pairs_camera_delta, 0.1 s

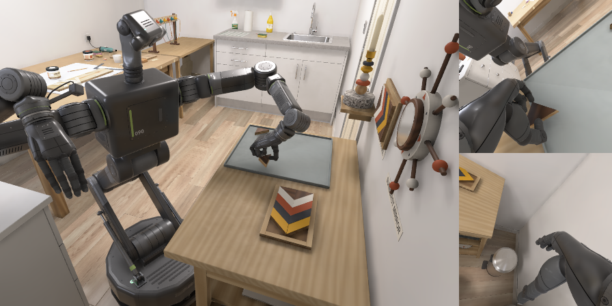R -368 56 662, -2 85 53, 71 39 -59, 96, tips 15 -12 123, 21 106 124, 4 106 125, -13 107 122, -28 104 102. L 136 24 1125, -2 84 54, 94 20 -28, 23, tips 17 -20 107, 17 -72 108, 7 -45 63, -10 -42 56, -22 -41 51. Base. Camera 663, 2 -85 -53

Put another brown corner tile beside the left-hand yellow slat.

R: position x=+0 y=+1 z=+0 rotation rx=+0.1 ry=+0.0 rz=+0.0 | L: position x=+12 y=+29 z=-44 rotation rx=+0.0 ry=-17.0 rz=-10.5 grip=-15 thumb thumb_x=+0 thumb_y=-4 thumb_z=-1 index index_x=+1 index_y=+5 index_z=-2 middle middle_x=+0 middle_y=+0 middle_z=+0 ring ring_x=+0 ring_y=+0 ring_z=+0 little little_x=+0 little_y=+0 little_z=+0 | base forward=+0 left=+0 turn_left=+0.0
